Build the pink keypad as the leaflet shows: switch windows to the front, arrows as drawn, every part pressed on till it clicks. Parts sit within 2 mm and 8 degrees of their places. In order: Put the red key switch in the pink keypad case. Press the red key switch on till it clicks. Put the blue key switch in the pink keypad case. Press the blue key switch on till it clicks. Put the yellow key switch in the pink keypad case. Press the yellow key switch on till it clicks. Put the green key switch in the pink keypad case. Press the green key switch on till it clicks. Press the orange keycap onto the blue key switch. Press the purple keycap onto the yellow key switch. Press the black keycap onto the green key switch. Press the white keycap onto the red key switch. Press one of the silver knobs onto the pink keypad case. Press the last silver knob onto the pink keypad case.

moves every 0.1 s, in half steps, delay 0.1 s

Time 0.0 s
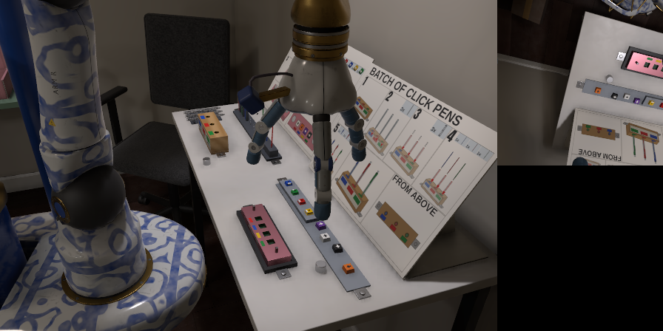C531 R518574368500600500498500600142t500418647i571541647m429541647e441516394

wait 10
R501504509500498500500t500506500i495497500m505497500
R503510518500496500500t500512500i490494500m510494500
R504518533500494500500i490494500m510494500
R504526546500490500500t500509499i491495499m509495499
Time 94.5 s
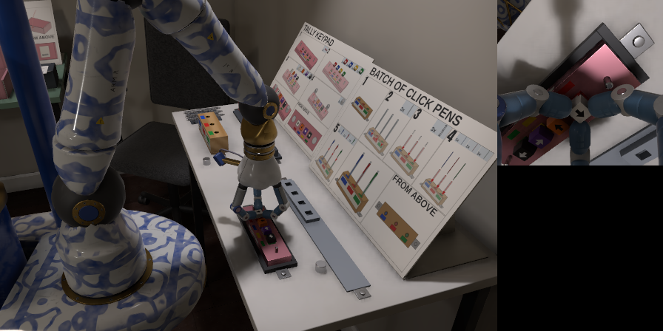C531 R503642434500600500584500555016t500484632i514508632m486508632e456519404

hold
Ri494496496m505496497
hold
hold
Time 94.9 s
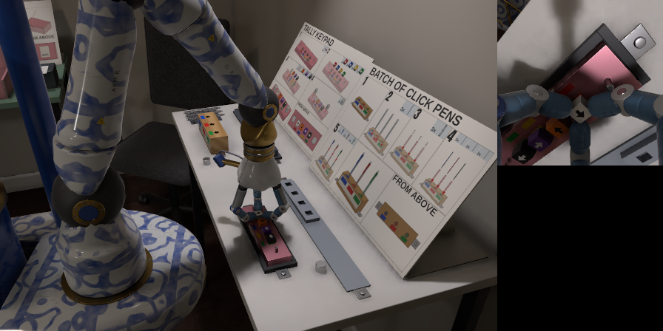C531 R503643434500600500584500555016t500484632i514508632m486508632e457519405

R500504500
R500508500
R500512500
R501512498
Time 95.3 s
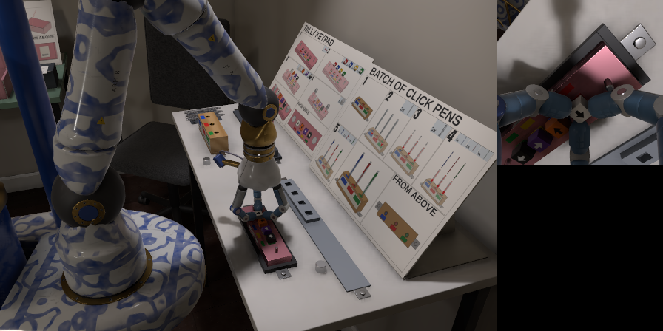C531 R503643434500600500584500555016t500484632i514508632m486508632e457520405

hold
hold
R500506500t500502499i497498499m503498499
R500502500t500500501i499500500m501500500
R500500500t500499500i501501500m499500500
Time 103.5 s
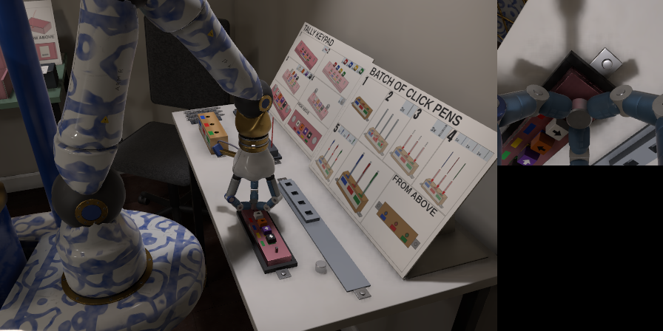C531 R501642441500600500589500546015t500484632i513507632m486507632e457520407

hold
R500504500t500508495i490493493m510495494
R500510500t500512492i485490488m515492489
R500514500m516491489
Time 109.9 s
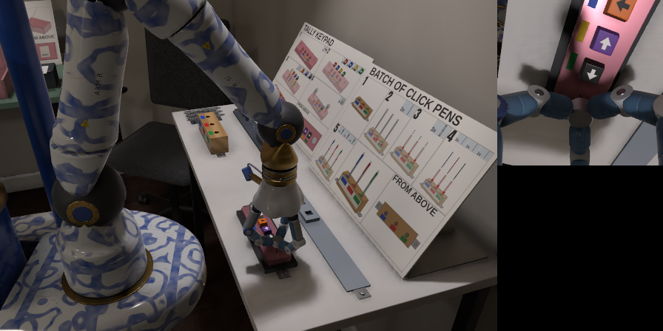C531 R511640408500600500599500513015t500485632i514508632m486508632e454518398

hold
hold
R499500497
R499502497
R499504497
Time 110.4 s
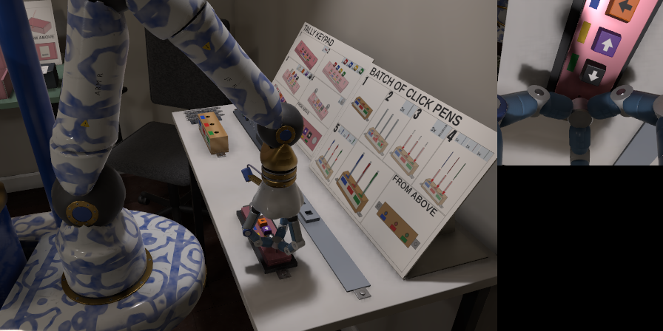C531 R511640408500600500599500513015t500485632i514508632m486508632e455519398

R500506500
R500506500
R500506500
R500504500
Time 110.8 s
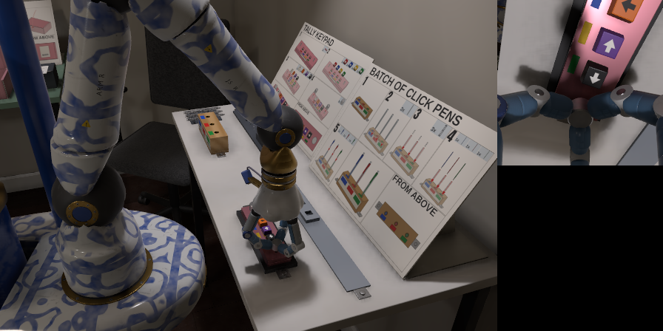C531 R511641408500600500599500513015t500485632i514508632m486508632e456519398

hold
hold
R500504500t500505497i493495496m507495495
R500510500t500509494i488492491m512492490
R500514500t500511492i485491488m515491487
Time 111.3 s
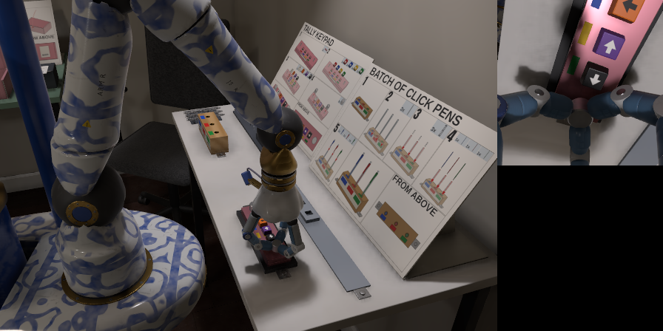C531 R511642408500600500599500513015t500485632i513508632m486507632e457519398

R500514500i485491488m515491488
R500514500
R500518500
Ri484492488
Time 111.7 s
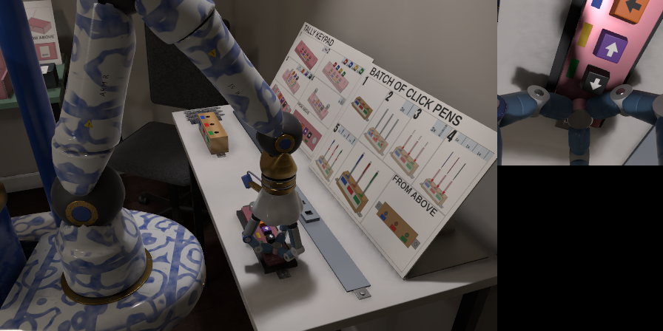C531 R511644408500600500599500513014t500485631i514507631m487507630e458519399

R498516499500500500500
hold
hold
R498506499t500509496i488494493m512494494
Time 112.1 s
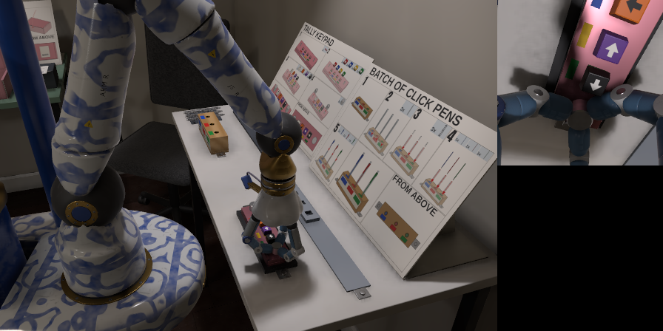C531 R511644408501600500599499513015t500484630i514507630m486507629e458519399

R498500499t500503499i495498498m505498498
R498498499t500499500i500500499m500499500
R500498500t500498499i501500499m499500499
R500496500t500497499i502501499m498500499
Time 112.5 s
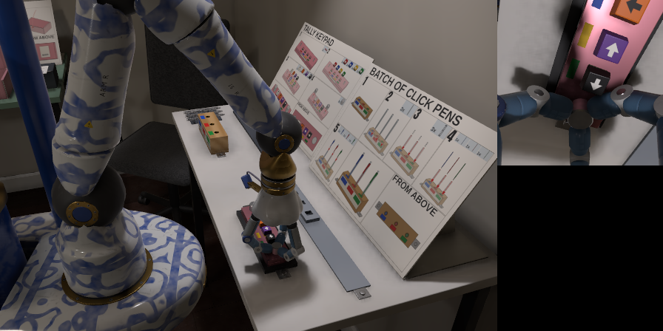C531 R511644408500600500599500513016t500484631i514508631m486507630e458519399

R500492500t500497500i502501500m498501500
R500482500t500494500i505503500m495503500
R499470502t500488503i510506502m489507502
R493452515t500486506i514509507m485509508
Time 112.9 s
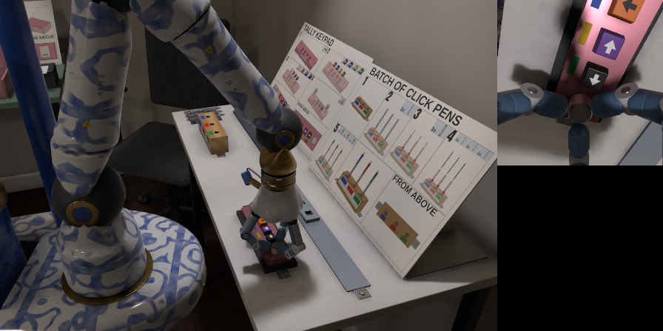C531 R511641408500600500599500513024t500479631i518509631m483509630e456519398

R483436532t500485511i515510512m484510513
R473430556t500488510i512507511
R465432573i507504506m494504506
R462442582m498502502
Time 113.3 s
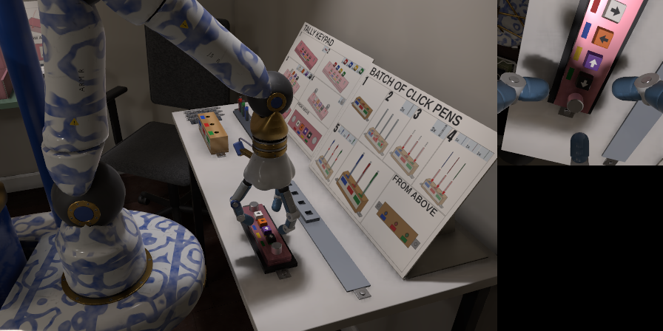C531 R507628416501600500599499513062t500461642i534520642m466519642e445517398

R462454582t500498501
R470468566t500500499
R479482544t500499500
R489492522
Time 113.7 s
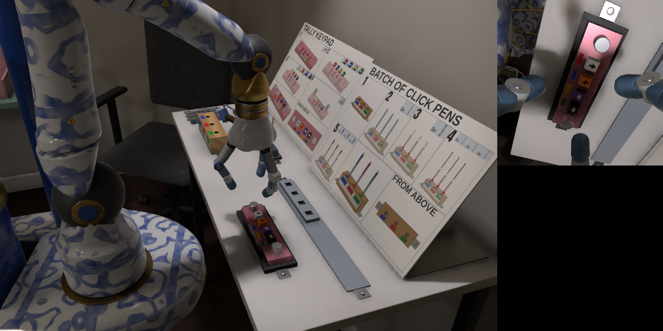C531 R499618432501600500599499513065t500460643i535520643m465521643e436516398

R497496509
hold
R500500500
hold
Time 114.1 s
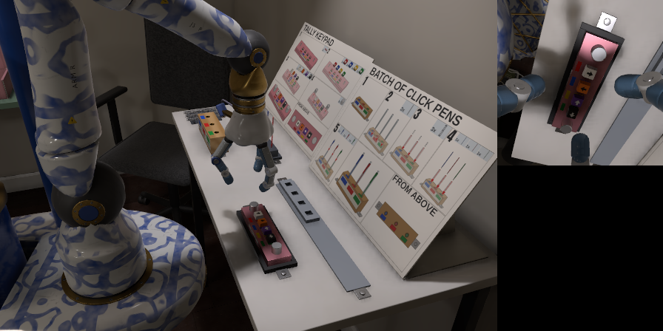C531 R499618433500600500599500513066t500459644i535520643m465521643e436516398

hold
hold
hold
hold
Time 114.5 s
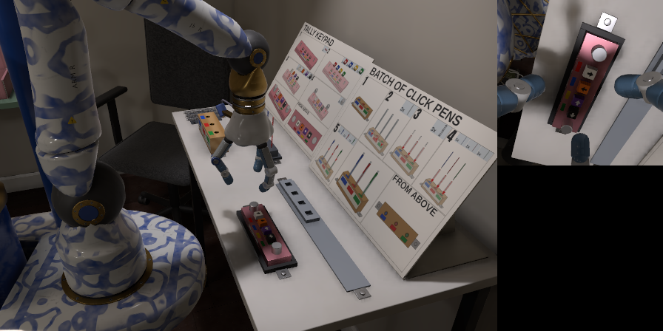C531 R499618433500600500599500513066t500459644i535520643m465521643e436516398

hold
hold
hold
hold
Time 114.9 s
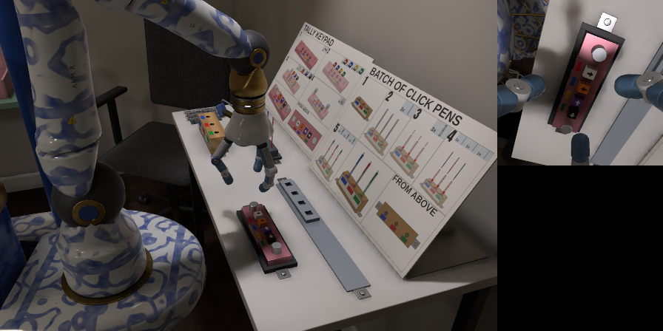C531 R499618433500600500599500513066t500459644i535520643m465521643e436516398

done
